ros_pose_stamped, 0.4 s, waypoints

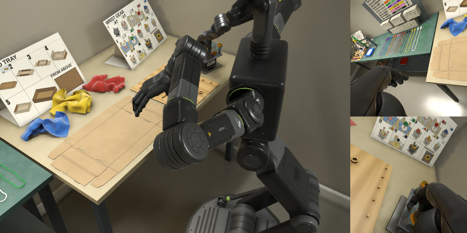R 292 -545 139, 0 0 -100, 82 -57 0, 27, tips 15 18 124, 15 77 125, 6 44 74, -10 40 66, -22 39 59. L 278 239 386, 0 1 -100, -94 -34 0, 96, tips 15 12 123, 21 -106 124, 4 -106 125, -13 -107 122, -28 -104 102. Base. Camera -34 1056 1069, 23 -74 -64, -96 -27 -3
right_pose: {position: {x: 0.2923, y: -0.5446, z: 0.1389}, orientation: {x: -0.885, y: -0.465, z: 0.002, w: 0.000}}
right_gripper: {position: 0.0270}
right_thumb: {thumb_x: 0.0152, thumb_y: 0.0184, thumb_z: 0.1243}
right_index: {index_x: 0.0153, index_y: 0.0771, index_z: 0.1254}
right_middle: {middle_x: 0.0064, middle_y: 0.0437, middle_z: 0.0741}
right_ring: {ring_x: -0.0098, ring_y: 0.0402, ring_z: 0.0660}
right_little: {little_x: -0.0215, little_y: 0.0388, little_z: 0.0592}
left_pose: {position: {x: 0.2782, y: 0.2394, z: 0.3864}, orientation: {x: -0.819, y: 0.574, z: 0.002, w: 0.002}}
left_gripper: {position: 0.0960}
left_thumb: {thumb_x: 0.0150, thumb_y: 0.0120, thumb_z: 0.1231}
left_index: {index_x: 0.0211, index_y: -0.1056, index_z: 0.1242}
left_middle: {middle_x: 0.0040, middle_y: -0.1062, middle_z: 0.1253}
left_ring: {ring_x: -0.0125, ring_y: -0.1069, ring_z: 0.1215}
left_little: {little_x: -0.0281, little_y: -0.1044, little_z: 0.1022}
base: {forward: 0.0000, left: 0.0000, turn_left: 0.000}

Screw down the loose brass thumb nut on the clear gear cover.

right_pose: {position: {x: 0.2941, y: -0.5630, z: 0.1386}, orientation: {x: -0.813, y: -0.583, z: 0.002, w: 0.002}}
right_gripper: {position: 0.0263}
right_thumb: {thumb_x: 0.0153, thumb_y: 0.0183, thumb_z: 0.1243}
right_index: {index_x: 0.0153, index_y: 0.0751, index_z: 0.1254}
right_middle: {middle_x: 0.0064, middle_y: 0.0437, middle_z: 0.0742}
right_ring: {ring_x: -0.0098, ring_y: 0.0394, ring_z: 0.0656}
right_little: {little_x: -0.0207, little_y: 0.0395, little_z: 0.0594}
left_pose: {position: {x: 0.2761, y: 0.2394, z: 0.3870}, orientation: {x: -0.819, y: 0.574, z: 0.002, w: 0.002}}
base: {forward: -0.0001, left: 0.0000, turn_left: 0.000}
